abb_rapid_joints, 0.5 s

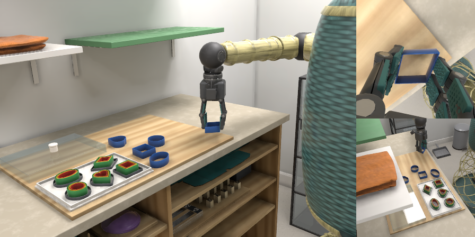R joints 84 62 96 133 -92 -92 -37, 540 -228 68, 0 0 -100, -96 -29 0, 49. Torso joints 557. Camera 47 834 469, 49 -82 -31, -86 -50 -4
MoveAbsJ [83.8,62.5,96.2,132.6,-91.6,-92.3,-36.9], vmax, fine, tool0;
g_MoveTo 48.6;
Set_torso [557.2];

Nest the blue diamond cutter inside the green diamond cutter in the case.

MoveAbsJ [84.7,49.6,96.8,125.5,-91.2,-94.6,-32.5], vmax, fine, tool0;
g_MoveTo 44.7;
Set_torso [561.6];
